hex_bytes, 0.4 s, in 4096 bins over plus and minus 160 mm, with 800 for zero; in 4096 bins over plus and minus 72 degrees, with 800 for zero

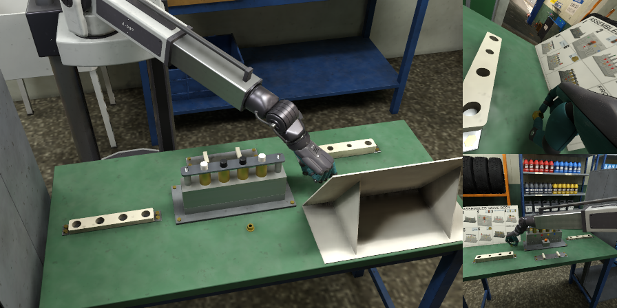R 232 996 976, 0 100 -1, 90 -1 -44, 0, tips 18 34 104, 19 60 104, 7 32 74, -8 28 67, -16 30 58. Base. Camera 1014, -1 68 74, 100 1 0

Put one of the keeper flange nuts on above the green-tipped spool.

6B66EA41A7F5806879FFF8008008008008008007FE8067ED8008008007FF80E7FE800800800
